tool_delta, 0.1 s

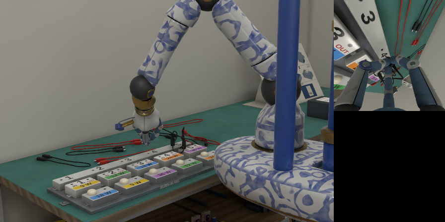R -71 505 1663, 2 80 60, 7 -60 79, 3, tips 0 -6 144, 11 3 145, -11 3 145. Base. Camera 599, 0 24 97, 100 2 0

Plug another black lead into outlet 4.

R501491508496501496508t500505498i470492478m529492479 B500500500
